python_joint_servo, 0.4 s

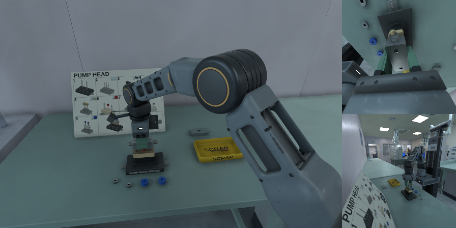R joints -38 39 78 0 63 125, 485 336 114, 0 1 -100, 100 5 0, 36. Torso joints 456. Base. Camera -86 253 544, 87 -3 -49, -5 -100 -2
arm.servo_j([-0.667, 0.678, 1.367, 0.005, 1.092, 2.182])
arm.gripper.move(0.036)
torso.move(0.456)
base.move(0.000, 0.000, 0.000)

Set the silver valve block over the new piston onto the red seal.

arm.servo_j([-0.668, 0.711, 1.388, 0.005, 1.038, 2.182])
arm.gripper.move(0.001)
